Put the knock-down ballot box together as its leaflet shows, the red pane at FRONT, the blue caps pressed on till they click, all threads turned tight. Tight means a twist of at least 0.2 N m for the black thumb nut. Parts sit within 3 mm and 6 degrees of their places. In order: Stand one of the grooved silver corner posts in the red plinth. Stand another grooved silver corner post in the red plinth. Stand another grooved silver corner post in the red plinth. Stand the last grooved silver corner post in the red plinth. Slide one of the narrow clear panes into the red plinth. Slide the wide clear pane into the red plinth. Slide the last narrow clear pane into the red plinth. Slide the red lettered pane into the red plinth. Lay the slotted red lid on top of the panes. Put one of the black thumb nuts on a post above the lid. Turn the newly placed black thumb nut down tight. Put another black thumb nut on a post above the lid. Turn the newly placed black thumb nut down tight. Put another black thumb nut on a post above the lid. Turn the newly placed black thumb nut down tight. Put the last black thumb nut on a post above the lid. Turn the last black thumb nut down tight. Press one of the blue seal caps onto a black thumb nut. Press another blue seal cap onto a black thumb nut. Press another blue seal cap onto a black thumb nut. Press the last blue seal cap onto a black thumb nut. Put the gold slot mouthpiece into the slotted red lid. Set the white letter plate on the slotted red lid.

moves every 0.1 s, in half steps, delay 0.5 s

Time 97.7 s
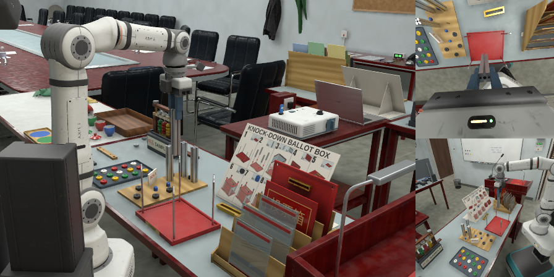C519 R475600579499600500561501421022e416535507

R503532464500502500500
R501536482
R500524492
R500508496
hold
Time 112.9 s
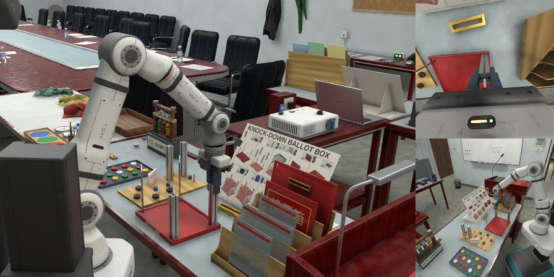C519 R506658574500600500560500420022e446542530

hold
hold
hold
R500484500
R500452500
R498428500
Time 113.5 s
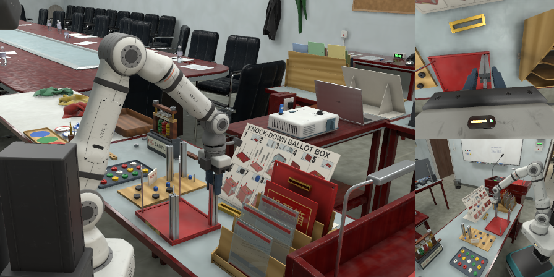C519 R506658574500600500560500420040e447542530

R498422500
R498432502
R498446506
R493456516
R487462527500498502500
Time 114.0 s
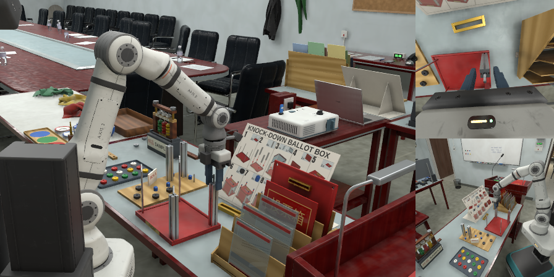C519 R506649574500600500560500420040e442540527

R478464545
R469466567500498500500
R460472586
R454478596500498500500
R452484598
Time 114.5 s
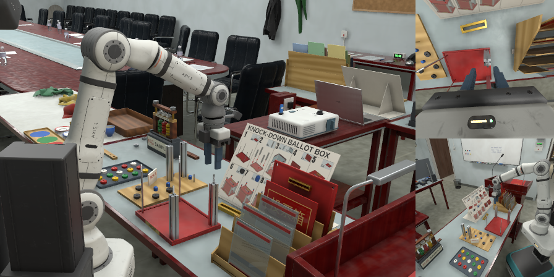C519 R504634577500600500560500420040e437539524

R452490600
R452496600
R454498600502498502500
R452500600
R452504600
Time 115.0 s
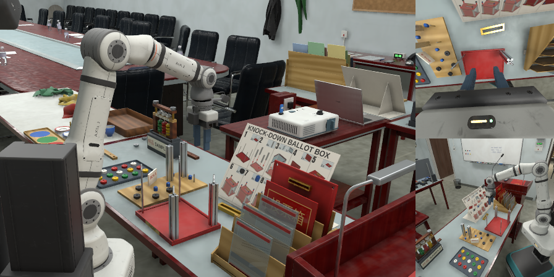C519 R493627600500600499561499421040e437540531

R452508600500498500500
R454514600
R454522598
R454532594502498502500
R459540584
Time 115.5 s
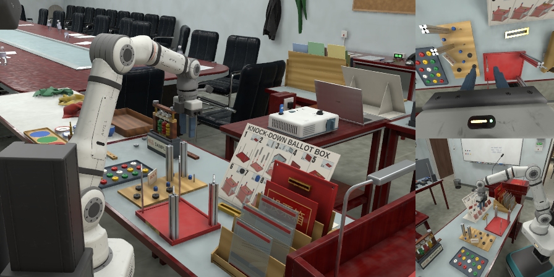C519 R480627627500600499562500421040e438546547

R467548569500498500500
R476554551
R483558535502498500500
R491554520
R494550510502498500500
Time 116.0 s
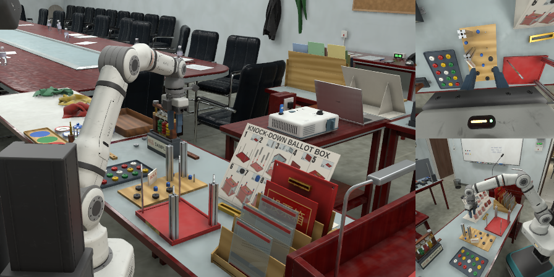C519 R468634652499600499563500423040e438557566

R498544504
R500540500
R500536498
R500536500
R500528500
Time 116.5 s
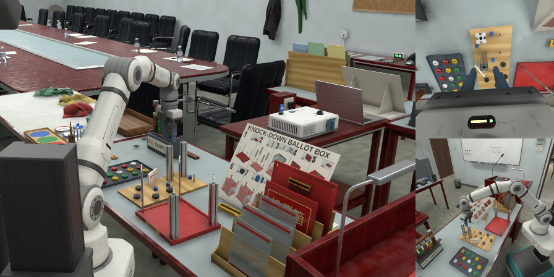C519 R463648661500600499564500424040e437564575

hold
hold
hold
hold
R500500500500500500460
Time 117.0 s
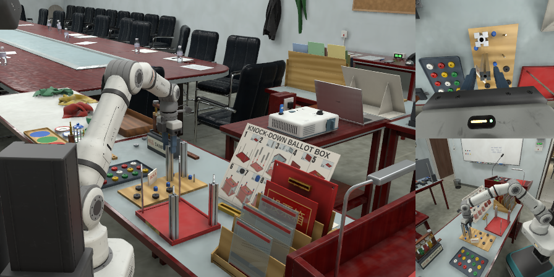C519 R463658661500600500565500424040e438567578

hold
hold
hold
hold
hold
R500484500
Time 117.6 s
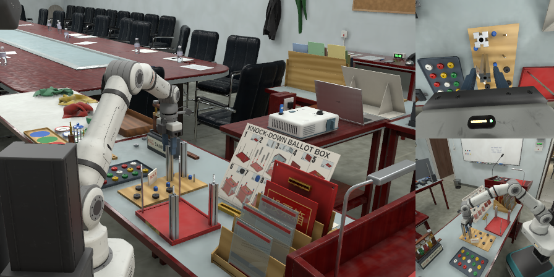C519 R463658661500600500565500424030e438567578

R500456500
R500424498
R500404496
R498398488
R493404476498502500500
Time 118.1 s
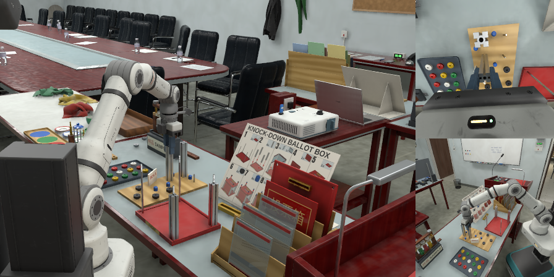C519 R463657661500600500565500424022e438566577

R490412458
R486418441500504500500
R481426425
R479436417
R478448411500502500500
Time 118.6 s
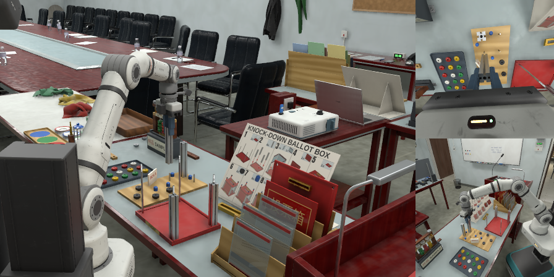C519 R463634659500600499564500423022e436560571

R476456407
R474462403498502500500
R474468403
R476472401
R476472399500502500500
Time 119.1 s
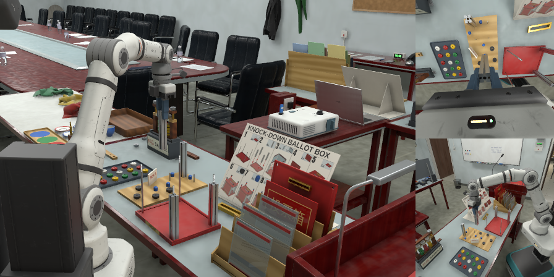C519 R458615639500600500562500422022e430546550

R474478401
R476486409498502500500
R481496423
R486504441498502502500
R490516460
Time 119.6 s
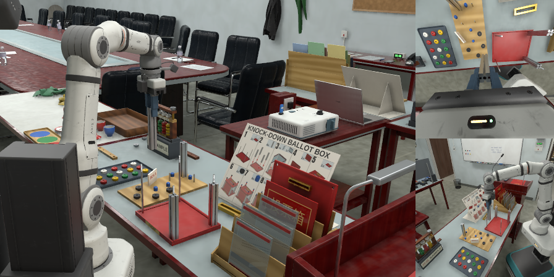C519 R451606612500600500561500421022e423537524

R495530478500502500500
R498530490
R498516496
hold
hold
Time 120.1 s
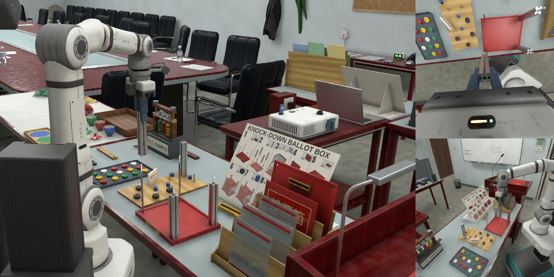C519 R447606593500600500560500420022e417535506

hold
R500502502
R502508502
R502510502
R500508500
R498508498
R500508500
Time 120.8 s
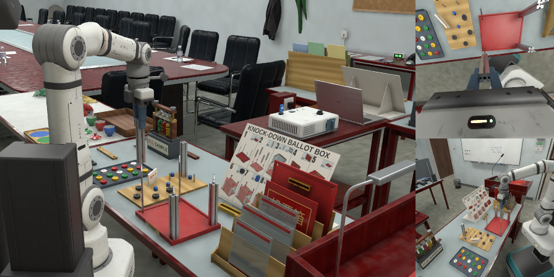C519 R446610592500600500559500420022e417535505

R500504500
hold
hold
hold
R500524500
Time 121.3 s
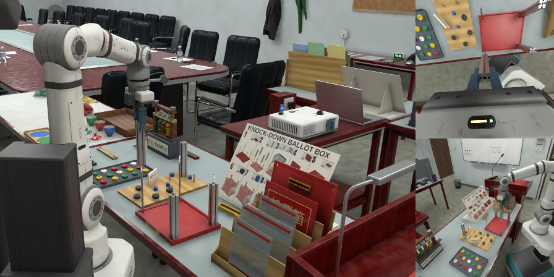C519 R446613592500600500559500420022e417535506

R500550500
R500564500
R500564500
R500562500
R500564500
